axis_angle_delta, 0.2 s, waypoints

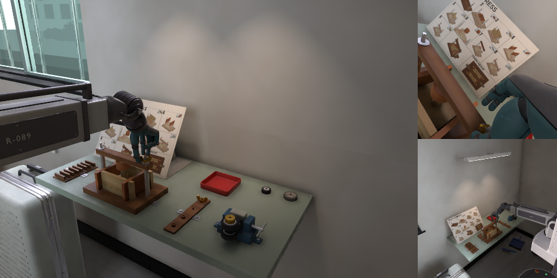R 664 139 172, -1 0 -100, 90 44 0, 44, tips 16 16 122, 23 75 123, 6 75 123, -9 31 78, -19 32 70. Base. Camera 55 -609 597, 74 57 -36, 61 -79 2

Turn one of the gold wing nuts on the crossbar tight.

position: -0.9 -0.7 0.0; rotation: 0.29 -0.04 -0.96 0.2; gripper: 4.0; thumb: 0.0 0.4 0.0; middle: 0.0 0.0 0.0; ring: 0.0 0.0 -0.1; little: 0.0 0.0 0.0
base: 0.0 0.0 0.0
